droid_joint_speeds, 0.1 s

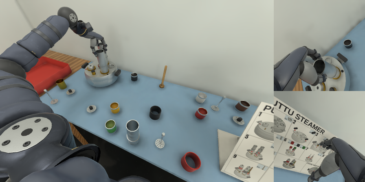R joints 97 90 -75 120 -98 77 -149, 451 -400 239, 0 0 -100, 100 0 0, 96, tips 15 -12 123, 21 106 124, 4 106 125, -13 107 122, -28 104 102. L joints 76 86 -57 81 89 -72 -5, 506 586 227, 0 -1 -100, -100 -1 0, 42, tips 16 -17 124, 24 -75 125, 7 -75 125, -10 -43 56, -22 -42 51. Torso joints 621. Base. Head 35 45. Camera 117 47 535, 58 41 -71, 57 -82 0

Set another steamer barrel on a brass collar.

[0.00, 0.00, 0.00, 0.00, 0.00, 0.00, 0.00, 0.00, 0.000, 0.000, 0.000, 0.000, 0.000, 0.000, 0.000, 0.000, 0.000, 0.000, 0.000, 0.000, 0.000, 0.000, 0.000, 0.00, 0.00, 0.00, 0.00, 0.00, 0.00, 0.00, 0.71, -0.010, 0.110, 0.030, 0.010, -0.050, 0.010, 0.010, -0.050, 0.020, 0.000, 0.000, 0.000, 0.000, 0.000, 0.000, 0.000, 0.000, 0.000, 0.00, 0.00, 0.00]
